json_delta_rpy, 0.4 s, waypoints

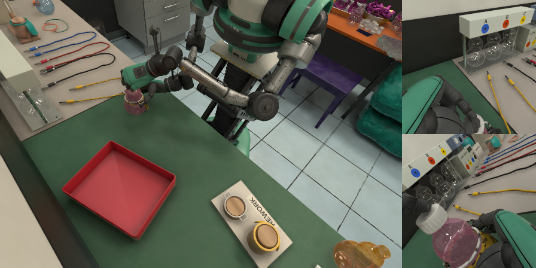R 474 -179 67, 93 1 -36, 0 -100 -4, 75, tips 12 10 125, 18 90 125, 4 110 124, -13 110 121, -30 106 101. L 479 -179 169, -16 -57 -81, -95 32 -3, 0, tips 18 -41 123, 17 -53 125, 7 -44 71, -10 -41 63, -21 -40 57. Base. Camera 821 394 711, -50 -33 -80, -66 75 10

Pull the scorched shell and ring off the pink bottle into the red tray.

{"right": {"position": {"x": 0.2, "y": 0.5, "z": 22.0}, "rotation": {"roll": -0.7, "pitch": -0.4, "yaw": 0.0}, "grip": 0.55, "thumb": {"thumb_x": 3.9, "thumb_y": 36.0, "thumb_z": -7.9}, "index": {"index_x": 2.5, "index_y": -26.0, "index_z": -2.1}, "middle": {"middle_x": 0.0, "middle_y": 0.2, "middle_z": 0.2}, "ring": {"ring_x": 0.0, "ring_y": -1.0, "ring_z": 0.0}, "little": {"little_x": 0.3, "little_y": 0.9, "little_z": -0.6}}, "left": {"position": {"x": -1.4, "y": 1.1, "z": -16.9}, "rotation": {"roll": 1.5, "pitch": 1.0, "yaw": 0.1}, "thumb": {"thumb_x": -3.1, "thumb_y": 3.8, "thumb_z": 0.9}, "index": {"index_x": -1.2, "index_y": -2.5, "index_z": 0.9}, "middle": {"middle_x": 0.0, "middle_y": -0.1, "middle_z": 1.1}, "ring": {"ring_x": 0.0, "ring_y": 0.1, "ring_z": 1.3}, "little": {"little_x": 0.3, "little_y": 0.0, "little_z": 0.1}}, "base": {"forward": 0.1, "left": -0.1, "turn_left": 0.0}}
